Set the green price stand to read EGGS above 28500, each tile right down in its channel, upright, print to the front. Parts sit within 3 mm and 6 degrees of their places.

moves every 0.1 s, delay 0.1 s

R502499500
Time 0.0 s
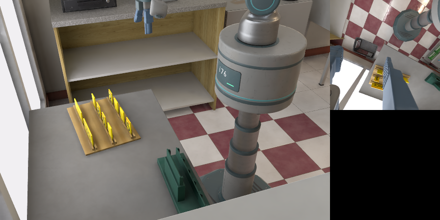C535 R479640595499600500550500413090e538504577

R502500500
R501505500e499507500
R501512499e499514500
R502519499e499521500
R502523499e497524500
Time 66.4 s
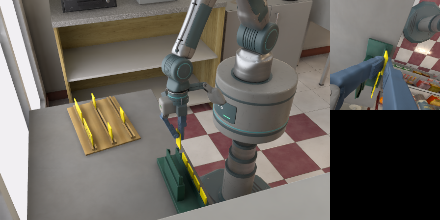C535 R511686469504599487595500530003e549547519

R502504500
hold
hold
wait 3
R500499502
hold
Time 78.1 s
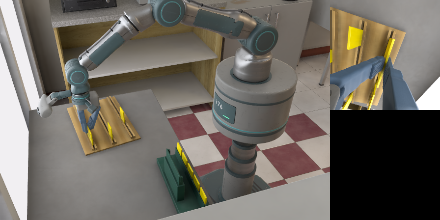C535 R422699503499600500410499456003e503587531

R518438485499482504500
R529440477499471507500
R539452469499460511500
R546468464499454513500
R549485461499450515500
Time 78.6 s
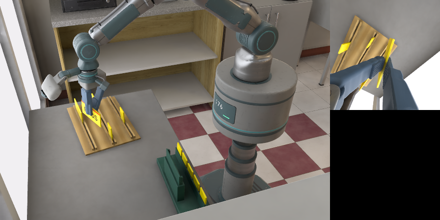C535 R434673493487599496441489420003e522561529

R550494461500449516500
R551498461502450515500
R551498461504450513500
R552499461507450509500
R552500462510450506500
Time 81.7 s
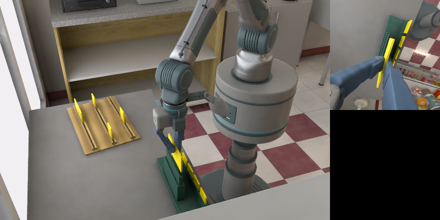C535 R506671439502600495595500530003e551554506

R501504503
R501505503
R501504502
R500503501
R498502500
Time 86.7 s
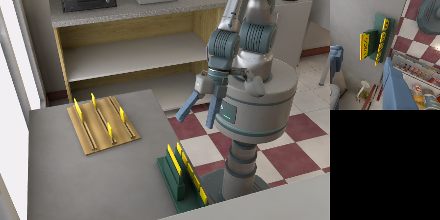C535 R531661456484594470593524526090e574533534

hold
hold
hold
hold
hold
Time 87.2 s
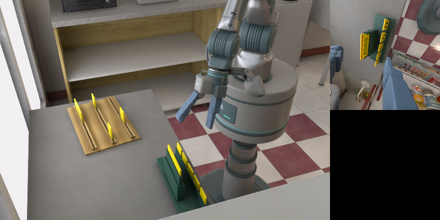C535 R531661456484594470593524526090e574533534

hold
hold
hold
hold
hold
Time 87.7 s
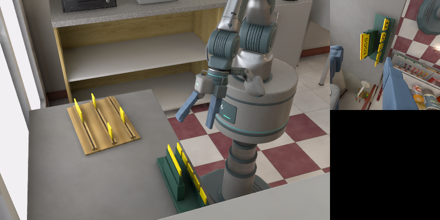C535 R531661456484594470593524526090e574533534

done
